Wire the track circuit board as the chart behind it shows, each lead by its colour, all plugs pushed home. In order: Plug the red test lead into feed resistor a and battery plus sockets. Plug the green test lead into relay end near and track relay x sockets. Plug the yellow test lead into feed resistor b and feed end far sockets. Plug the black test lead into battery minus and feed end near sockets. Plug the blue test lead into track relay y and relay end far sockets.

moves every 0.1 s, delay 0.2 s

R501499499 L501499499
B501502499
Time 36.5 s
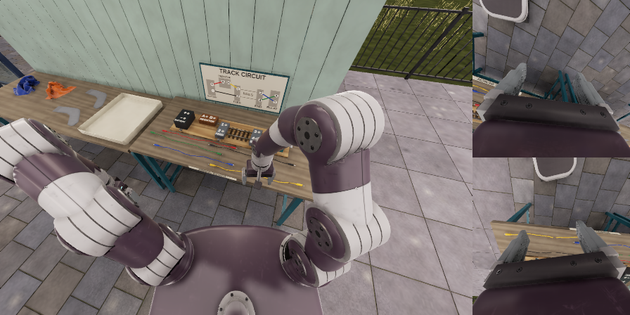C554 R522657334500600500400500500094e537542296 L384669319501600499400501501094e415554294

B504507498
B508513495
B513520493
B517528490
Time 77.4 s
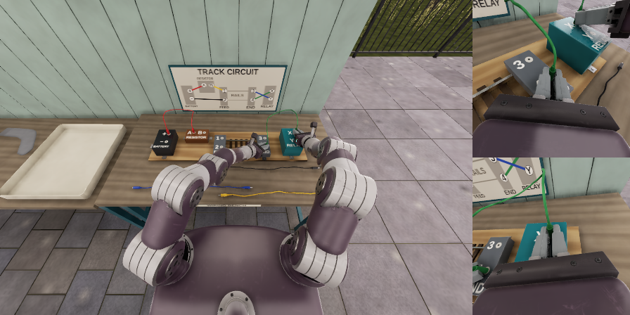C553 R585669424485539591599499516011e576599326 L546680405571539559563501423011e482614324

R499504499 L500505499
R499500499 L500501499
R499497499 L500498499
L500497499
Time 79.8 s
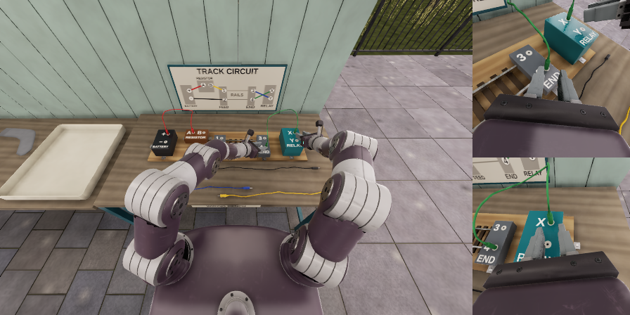C554 R588664409483555582596492526029e577582317 L536670392570552549559498419029e475592318

R509499474487491489500 L482485472490507511500
R509498474487491488500 L481489472491506513500
R509499474487491487500 L481494472492505514500
R510500474488491487500 L481498473494504515500
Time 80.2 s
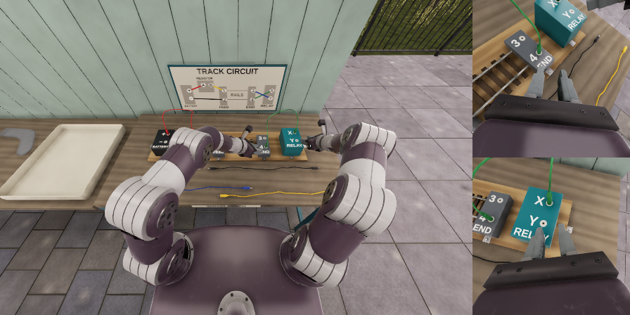C554 R592664398483571568590483540029e578573315 L528664380564569535552495414029e473575315

R510501474489491486500 L481501473495504515500
R510501474489491486500 L481502473495505516500
R510500475489491486500 L481502474495505516500
R511500475490491485500 L481502474495505515500
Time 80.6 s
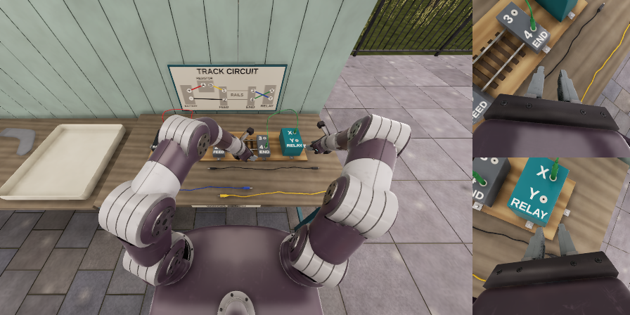C554 R596664388491584554579474555029e578566313 L521664369550583525547499412029e473564312

R511501475490491485500 L481502474494506514500
R511501474489491486500 L481501474492506514500
R511500474489491487500 L481501474492506514500
R511500474489490487500 L481502474492506514500
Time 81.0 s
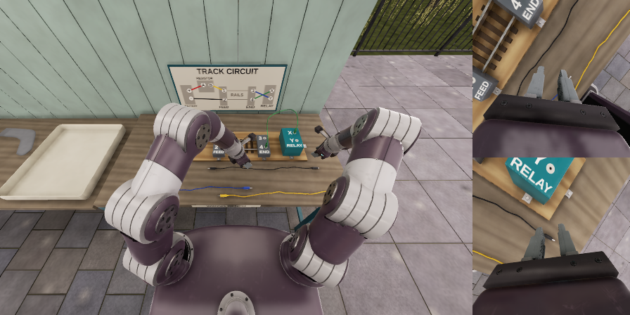C554 R601665379501590543567468567029e577562312 L514665360535592517541501409029e475558311

R511500474489490487500 L482502474492507514500
R511500474488490487500 L482503475492507514500
R512499474488489487500 L482504478494506514500
R512499475489489488500 L483507480495506514500
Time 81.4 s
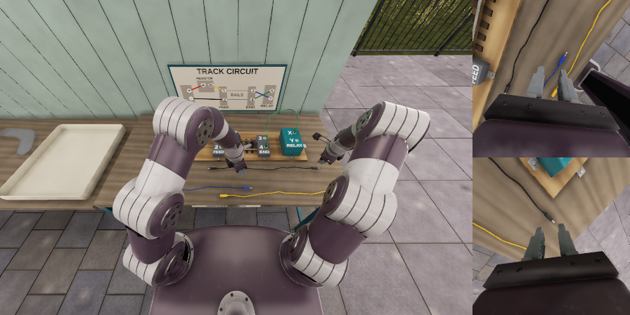C554 R606665368514595528549469582029e576557311 L506666349515599502531497405029e477554310

R512500474489489488500 L485511482496507515500
R512501474489489488500 L486514484497507515500
R512505474488489488500 L487514486498507515500
R512510474488488489500 L488515486499507515500
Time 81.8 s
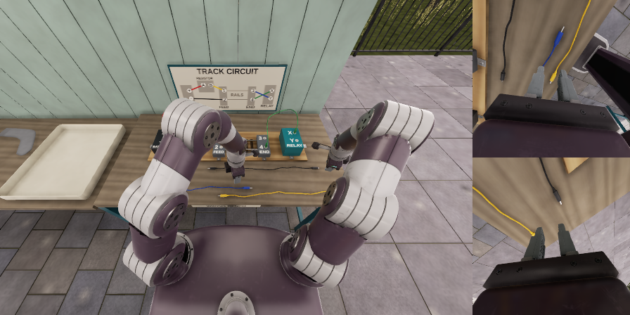C554 R611665359525595518532475591029e575556310 L500669342496600496524497403029e480555310

R512516474489487491500 L488515487499507515500
R512522473489487492500 L487515487499507515500
R510523474490487493500 L488513488499506513500
R508521477491489494500 L490511489500506511500
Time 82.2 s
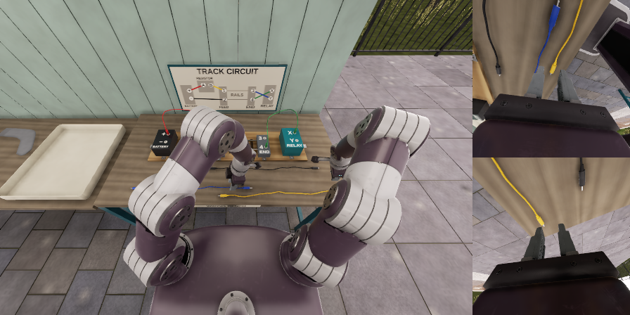C554 R617672346537593507509489599029e576560309 L494677337472596496513500401029e489562311

R506515482493492496500 L492508491500504509500
R504510488495494497500 L494505494500503506500
R502505494 L496503496499502503500
R500501497499499499500
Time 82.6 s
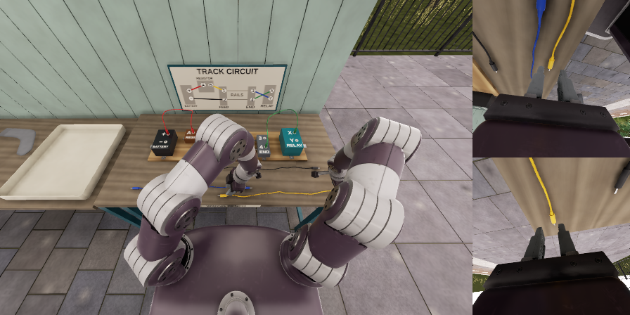C554 R620680339542591503496499600029e577566309 L491680334459591498506501400029e494566311

L499500499500500500500
L500499500
hold
hold
hold
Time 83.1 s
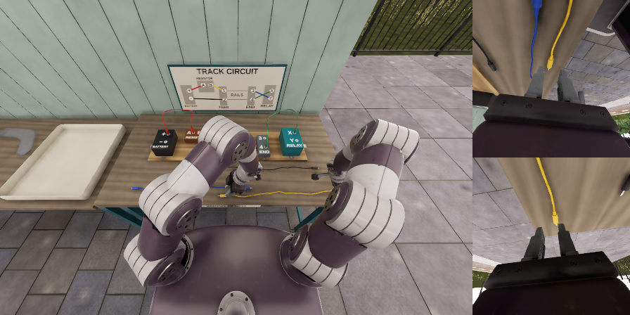C554 R620680339542591502495500600029e578567309 L491681333458591498505500400029e494567311

hold
R500503501500500500503 L497503499500500500503
R502508502 L495508499
R505515505 L492514499500501501500
R507519506 L490518500
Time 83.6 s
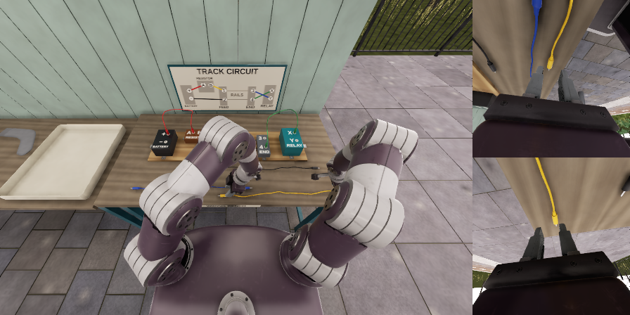C554 R621682339542591502495500600032e578568310 L490682333458591498505500400032e494568312

R509520505 L489519500500501500500
R509518502 L489517499
R506514500 L492513499
R504511500 L494510498
